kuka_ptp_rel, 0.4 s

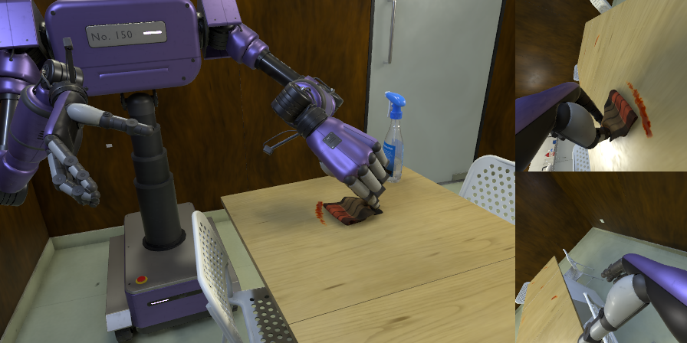R joints 35 15 -35 132 4 -95 125, 757 -70 977, 55 74 -39, 64 -68 -37, 168, tips 26 -19 216, 37 182 218, 7 183 219, -22 184 213, -49 181 180. L joints 47 41 -42 103 7 -92 21, 850 544 781, 2 60 -80, -100 0 -2, 0, tips 27 -66 217, 28 -99 220, 11 -77 120, -18 -72 107, -37 -69 97. Torso joints 368. Camera 1632 -2 1272, -88 26 -40, 31 95 -6

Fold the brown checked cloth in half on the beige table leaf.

L: GRIP(11.3)
L: SET_thumb({thumb_x -0.5, thumb_y 2.7, thumb_z 0.5})
L: SET_index({index_x -0.5, index_y 2.9, index_z -1.4})
L: SET_middle({middle_x -0.9, middle_y 0.9, middle_z 5.4})
L: SET_ring({ring_x 0.2, ring_y 1.6, ring_z 8.0})
L: SET_little({little_x -0.8, little_y -0.9, little_z 4.1})
